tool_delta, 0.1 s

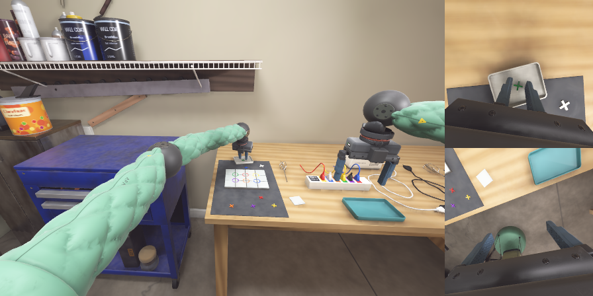R 405 315 454, 0 100 0, 98 0 -18, 110. L 125 524 985, 12 93 33, 94 0 -35, 27. Camera 550, 0 43 91, 100 0 0

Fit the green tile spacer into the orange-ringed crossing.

R500500500500500500500 L498500504500500499497
